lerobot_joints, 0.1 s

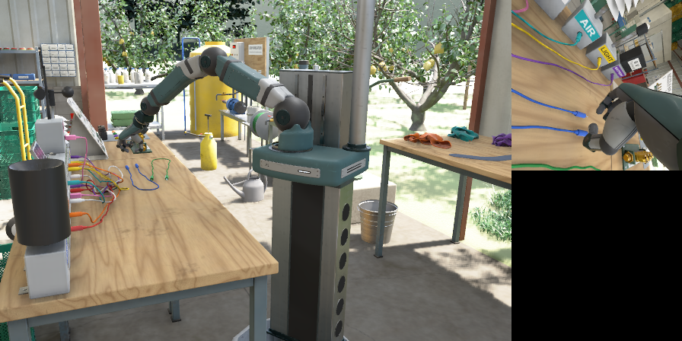R joints 88 56 69 15 -32, 82 -737 74, -32 -14 -94, 46 -89 -3, 13, tips 17 27 106, 18 66 107, 6 44 74. Torso joints 657. Base. Camera 1286 722 482, -79 -55 -25, -57 82 1
{"j1.pos": 87.9, "j2.pos": 56.1, "j3.pos": 68.6, "j4.pos": 15.3, "j5.pos": -32.2, "grip.pos": 13, "thumb_x.pos": 17.2, "thumb_y.pos": 27.3, "thumb_z.pos": 106.4, "index_x.pos": 17.6, "index_y.pos": 66.1, "index_z.pos": 107.5, "middle_x.pos": 6.4, "middle_y.pos": 43.7, "middle_z.pos": 74.0, "t1.pos": 656.6, "forward.pos": 0.0, "left.pos": 0.0, "turn_left.pos": 0.0}

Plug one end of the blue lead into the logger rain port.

{"j1.pos": 88.1, "j2.pos": 60.9, "j3.pos": 61.9, "j4.pos": 16.5, "j5.pos": -41.7, "grip.pos": 13, "thumb_x.pos": 17.1, "thumb_y.pos": 27.1, "thumb_z.pos": 106.4, "index_x.pos": 17.6, "index_y.pos": 66.2, "index_z.pos": 107.4, "middle_x.pos": 6.4, "middle_y.pos": 44.0, "middle_z.pos": 73.7, "t1.pos": 656.6, "forward.pos": 0.0, "left.pos": 0.0, "turn_left.pos": 0.0}
